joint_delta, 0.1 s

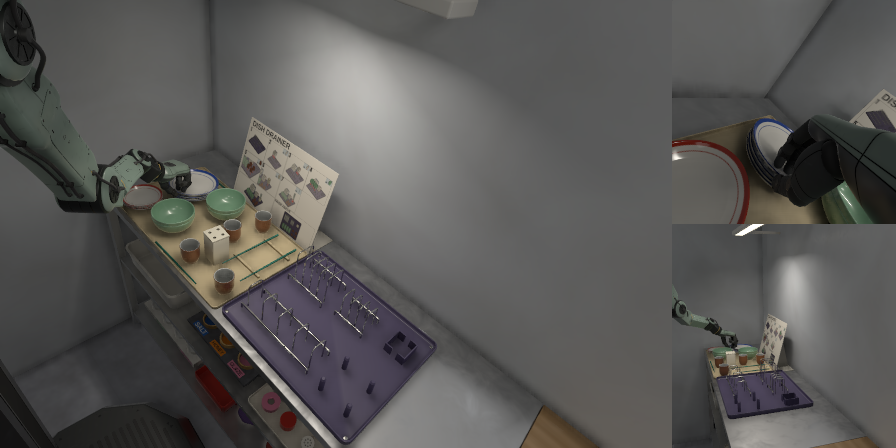R joints -57 23 49 -45 -36 61, 507 514 854, 21 9 -97, 89 40 23, 9, tips 20 43 148, 30 70 149, 9 72 149, -13 52 67. Torso joints 832. Base. Camera 60 -622 1729, 59 51 -63, 74 -65 16

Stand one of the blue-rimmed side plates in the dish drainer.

R501491536530479465491t502514495i499495498m499494498r500500500 B500500500
